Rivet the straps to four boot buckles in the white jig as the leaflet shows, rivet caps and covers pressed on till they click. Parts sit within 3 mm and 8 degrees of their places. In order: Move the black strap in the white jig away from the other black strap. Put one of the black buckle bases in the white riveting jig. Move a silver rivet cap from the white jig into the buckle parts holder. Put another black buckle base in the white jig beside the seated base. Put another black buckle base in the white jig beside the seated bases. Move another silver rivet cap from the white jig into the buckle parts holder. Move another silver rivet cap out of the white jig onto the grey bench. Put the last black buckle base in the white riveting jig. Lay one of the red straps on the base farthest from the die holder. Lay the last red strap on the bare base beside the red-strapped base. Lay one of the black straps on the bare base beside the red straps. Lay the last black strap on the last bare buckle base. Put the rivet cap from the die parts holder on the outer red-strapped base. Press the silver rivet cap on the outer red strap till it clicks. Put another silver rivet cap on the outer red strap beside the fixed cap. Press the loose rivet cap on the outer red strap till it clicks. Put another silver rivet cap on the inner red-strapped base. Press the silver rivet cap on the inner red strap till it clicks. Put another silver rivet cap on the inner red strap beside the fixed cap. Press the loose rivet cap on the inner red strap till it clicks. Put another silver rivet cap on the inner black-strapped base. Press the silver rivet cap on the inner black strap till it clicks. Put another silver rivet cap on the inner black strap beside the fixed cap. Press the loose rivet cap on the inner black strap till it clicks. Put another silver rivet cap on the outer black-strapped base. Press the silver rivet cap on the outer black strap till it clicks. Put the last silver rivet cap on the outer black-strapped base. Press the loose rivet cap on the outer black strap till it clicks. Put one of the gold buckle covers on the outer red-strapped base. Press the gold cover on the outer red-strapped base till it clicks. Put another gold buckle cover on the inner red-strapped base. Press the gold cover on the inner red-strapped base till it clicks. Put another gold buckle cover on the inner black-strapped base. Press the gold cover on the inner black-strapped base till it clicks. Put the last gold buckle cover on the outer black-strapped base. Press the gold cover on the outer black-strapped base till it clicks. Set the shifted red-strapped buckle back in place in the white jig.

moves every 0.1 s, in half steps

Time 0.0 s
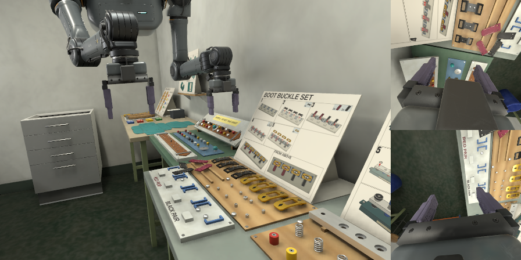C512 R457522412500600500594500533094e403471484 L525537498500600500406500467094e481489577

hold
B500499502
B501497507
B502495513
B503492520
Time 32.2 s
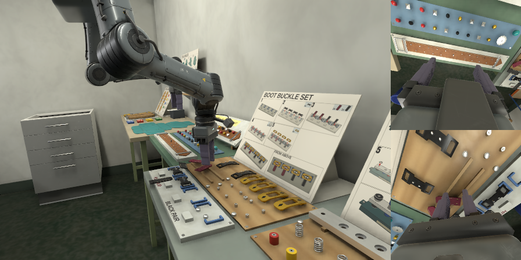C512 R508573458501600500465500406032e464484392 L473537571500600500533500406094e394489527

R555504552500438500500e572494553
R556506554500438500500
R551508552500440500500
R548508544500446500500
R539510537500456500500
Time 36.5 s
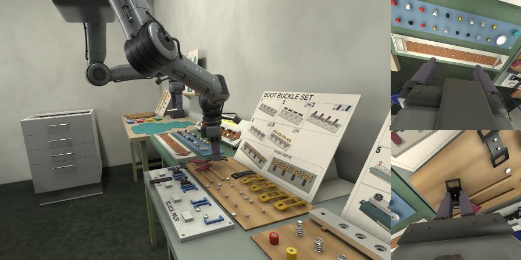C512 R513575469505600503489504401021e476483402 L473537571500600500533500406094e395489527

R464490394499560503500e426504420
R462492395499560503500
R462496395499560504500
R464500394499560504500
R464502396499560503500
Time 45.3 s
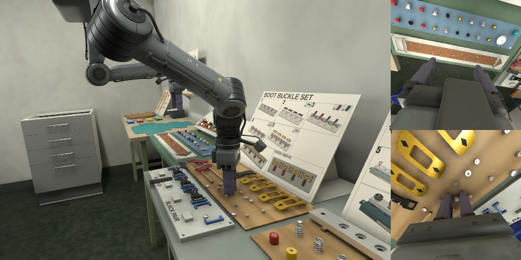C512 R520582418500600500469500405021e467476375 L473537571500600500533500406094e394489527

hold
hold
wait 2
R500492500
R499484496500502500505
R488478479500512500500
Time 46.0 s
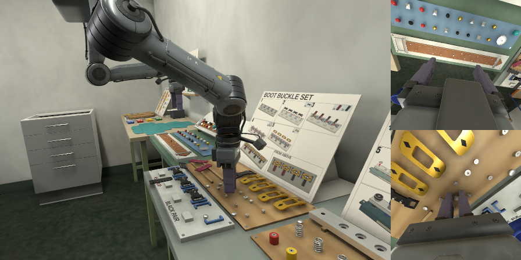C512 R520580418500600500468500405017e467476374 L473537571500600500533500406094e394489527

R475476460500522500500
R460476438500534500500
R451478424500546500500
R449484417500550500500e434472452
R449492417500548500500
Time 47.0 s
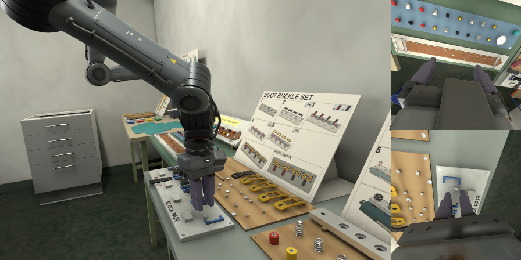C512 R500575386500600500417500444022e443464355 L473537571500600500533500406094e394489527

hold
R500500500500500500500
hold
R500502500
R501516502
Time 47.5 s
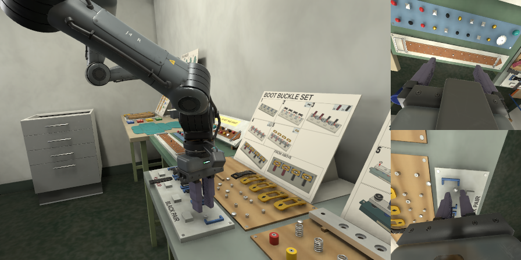C512 R500576385500600500417500444022e443464355 L473537571500600500533500406094e394489527

R501530502
R500526500
R500514500
hold
hold
R500500500500500500478
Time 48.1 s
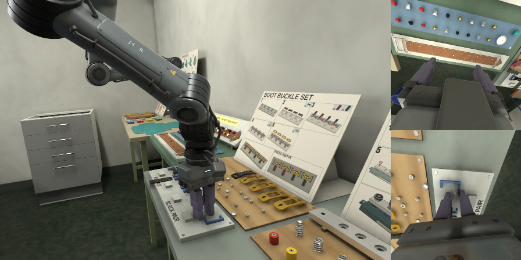C512 R500581386500600500417500444022e444466357 L473537571500600500533500406094e394489527

hold
hold
hold
hold
hold
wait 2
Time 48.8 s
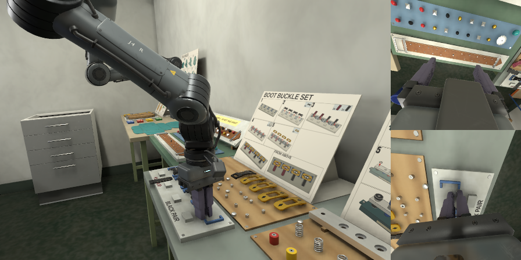C512 R500581386500600500417500444011e444466357 L473537571500600500533500406094e394489527

R500494500
R501488497500498500500
R504482482500482500500
R508480463500462500500
R514486440500440500500e530462466
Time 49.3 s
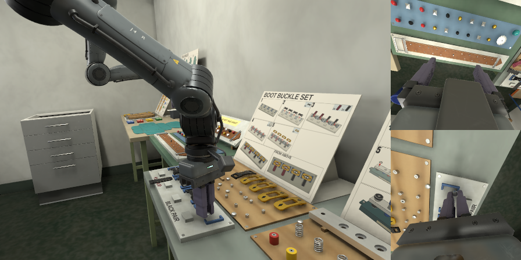C512 R501577380500600500431500428011e446462353 L473537571500600500533500406094e394489527

R517496428500426500500e537460467
R516506433500428500500
R515514441500440500500
R509522461500458500500
R504526477500476500500
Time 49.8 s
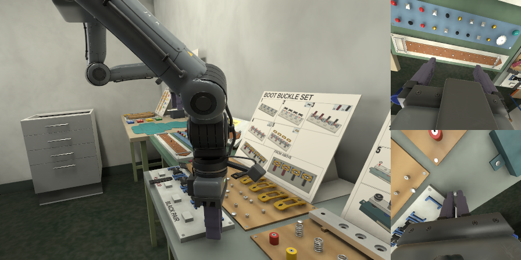C512 R505580364500600500478500402011e456455348 L473537571500600500533500406094e394489527

R501524491500490500500
R500516500
R500510500
hold
R500502500
hold
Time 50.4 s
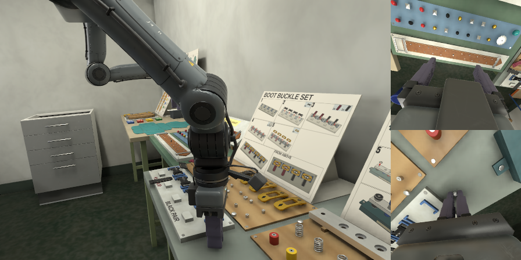C512 R505584364500600500481500402011e457458350 L473537571500600500533500406094e394489527

hold
R500500500500500500510
R500500500500500500506
hold
hold
hold
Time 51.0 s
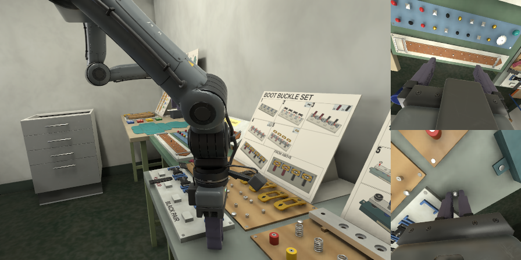C512 R505584364500600500481500402017e457458350 L473537571500600500533500406094e394489527

hold
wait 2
R500492500
R501482504500498500515
R508470523500494500500
R517462547500492500500
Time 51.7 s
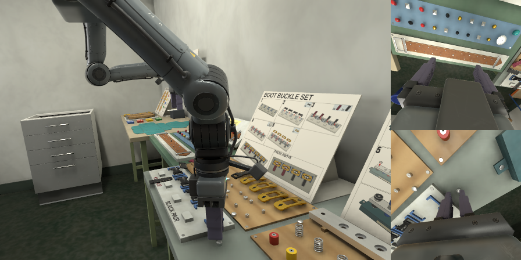C512 R506579367500600500484500401027e457455349 L473537571500600500533500406094e394489527

R527472575500486500500
R534484594500480500500
R536490604500480500500e522540537
R536492604500480500500
R535492602500480500500
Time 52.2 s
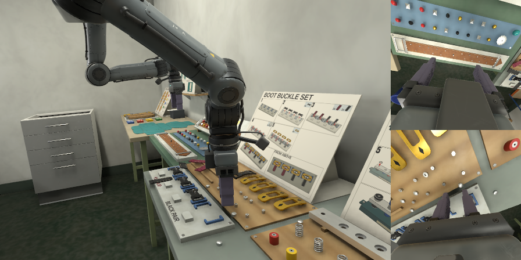C512 R515575394500600500502500400032e463462355 L473537571500600500533500406094e394489527

R539492601500480500500
R537494602500480500500
R535496602500480500500
R535500602501480502500
R537502602501478502500
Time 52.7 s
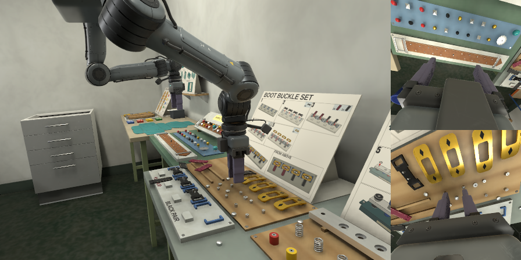C512 R525574422500600500521500402032e474472372 L473537571500600500533500406094e394489527

R537504603500478500500e539528579
R536506600500480500500
R529508587500484500500
R526508571499486498500
R518510549500490500500
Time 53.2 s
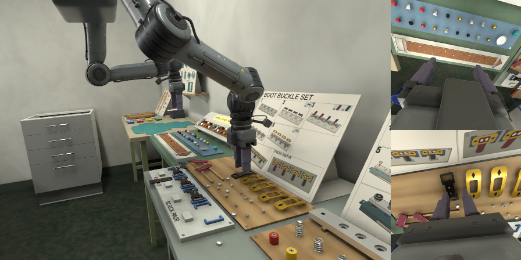C512 R534576446500600499537499407032e485477393 L473537571500600500533500406094e394489527

R508508529502494499500
R504504511
hold
R500500500500500500500
R500500500
R500502500
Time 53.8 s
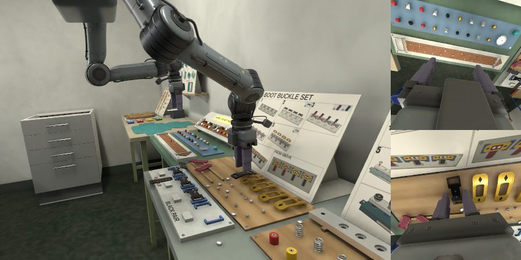C512 R535577448500600500539500408032e486477396 L473537571500600500533500406094e394489527

R500516500
R500530500
R500526500
R501514502
hold
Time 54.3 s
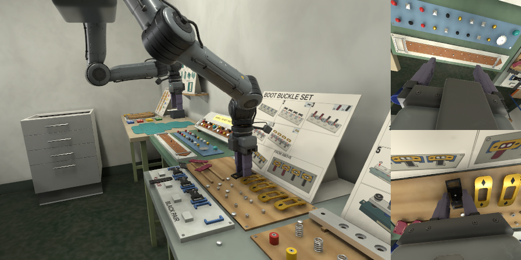C512 R535582449500600500539500408032e487477398 L473537571500600500533500406094e394489527

hold
R499500498500500500480
hold
R500500500
hold
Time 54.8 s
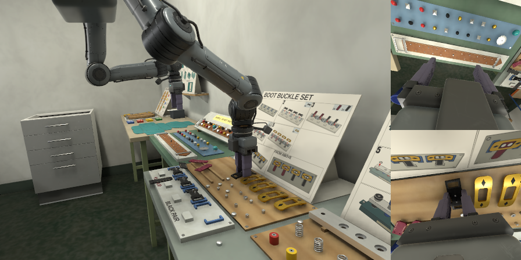C512 R535582448500600500539500408022e487477398 L473537571500600500533500406094e394489527

hold
hold
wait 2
R500494500
R499486496500504500500
R487478477500518500500
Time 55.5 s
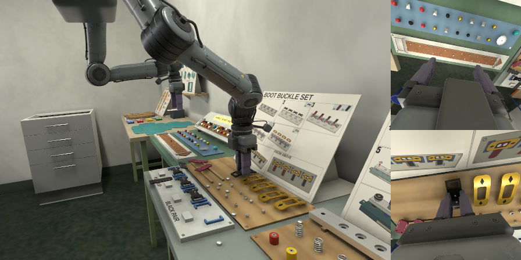C512 R534580448500600500536500407021e487477397 L473537572500600500533500406094e394489527

R475472454500536500500
R461476427500556500500e436508436
R450480410500570500500e419506429
R443486401500576500500e415500429
R446488398500578500500e417494434
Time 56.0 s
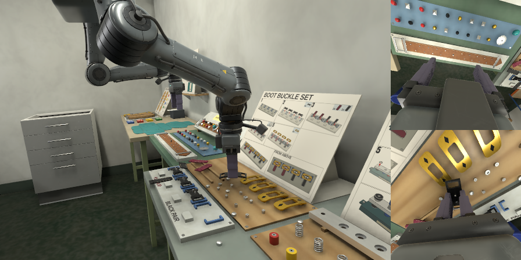C512 R522574425501600500477500403021e469478380 L473537571500600500533500406094e395489527

R447494400500578500500e416490445
R446498403500578500500
R446504403500578500500
R448508404500576500500
R454512414500568500500
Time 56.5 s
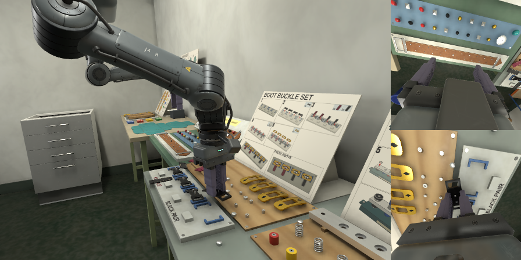C512 R507574398500600500417500444021e446474366 L473537571500600500533500406094e395489527

R460514431498556501500e445492494
R473514455498538501500e463498503
R484512474500522500500e479500501
R495506487
hold
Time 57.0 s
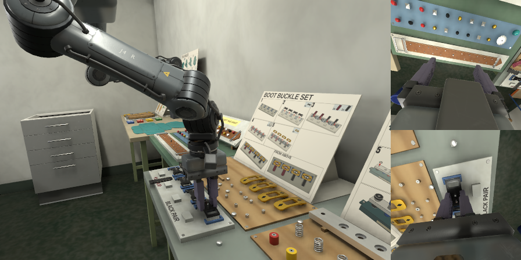C512 R502577389500600500405500467021e437473365 L473537571500600500533500406094e394489527

R500500500
hold
hold
R501504502
R501508502
R501508502
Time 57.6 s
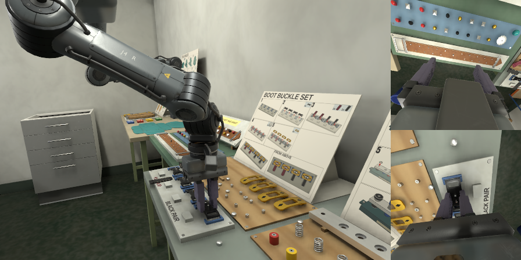C512 R502578389500600500406500467021e437473365 L473537571500600500533500406094e394489527

R500506500
R500508500
R500512500
R500510500
hold
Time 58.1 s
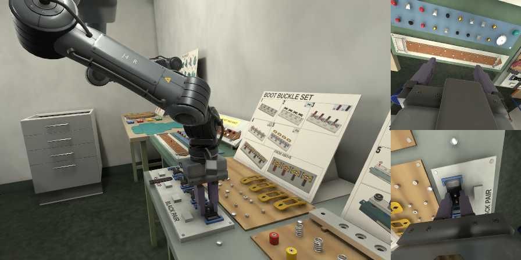C512 R502580389500600500406500467021e438473366 L473537571500600500533500406094e394489527

hold
R500502500500500500510
R500502500500500500506
hold
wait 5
R500490500
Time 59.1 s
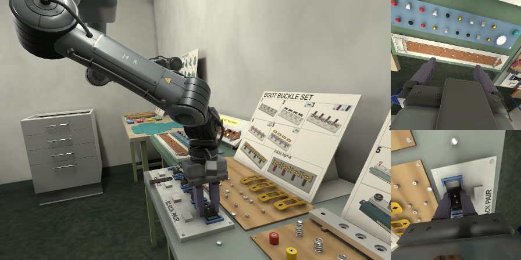C512 R502581389500600500406500467027e438473366 L473537571500600500533500406094e394489527

R499480504500502500511
R499474528500512500500
R500472559500524500500
R501476596500536500500
R500482617500544500500e479544582
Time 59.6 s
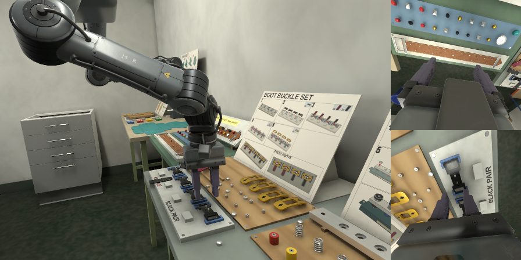C512 R502575398500600500402500480035e434477372 L473537571500600500533500406094e394489527

R499486628500548500500
R499488628500550500500
R501492627500550500500
R501498627500550500500
R499504628500550500500
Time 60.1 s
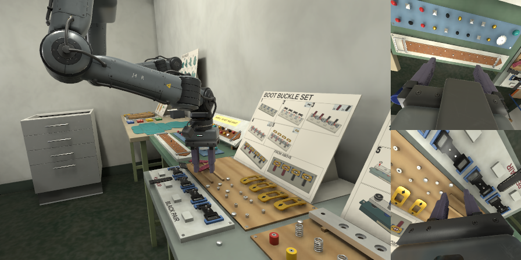C512 R502571437500600500405500531038e432486393 L473537571500600500533500406094e394489527

R498508624500548500500
R499510609502542499500
R500512589502534499500
R500514559500524500500
R500512536500514500500
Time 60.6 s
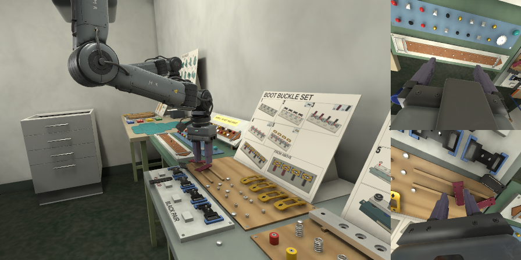C512 R502574464500600500423500563038e441489405 L473537572500600500533500406094e394489527

R499506515
hold
hold
hold
R500516500
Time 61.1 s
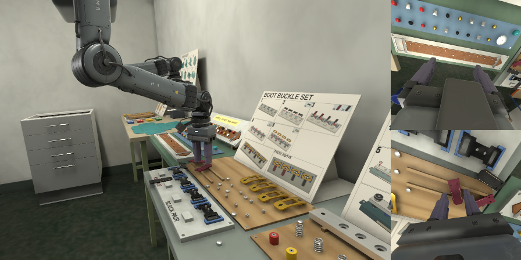C512 R502576466500600500424500565038e442490406 L473537571500600500533500406094e394489527

R500532500
R500526500
R500514500
hold
hold
R500500500500500500480
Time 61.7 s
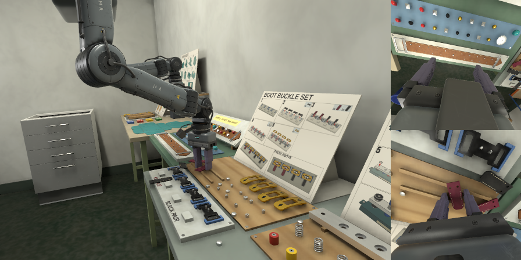C512 R502580466500600500424500565038e444490407 L473537571500600500533500406094e394489527

hold
hold
hold
hold
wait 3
R500494500
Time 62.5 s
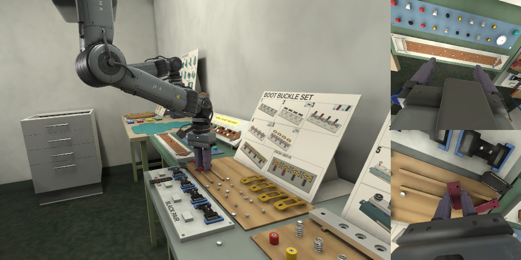C512 R502581466500600500424500565027e444490407 L473537571500600500533500406094e394489527

R497488499500496500500
R490486497500482500500
R483486495500464500500
R476484494500442500500
R472482493500428500500
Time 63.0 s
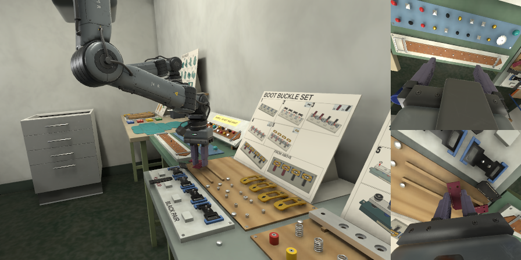C512 R499577465500600500412500548027e443489402 L473537571500600500533500406094e394489527

R469482490500422500500
R467484491501420502500
R465486491501420502500
R468486493500420500500
R468488493500420500500
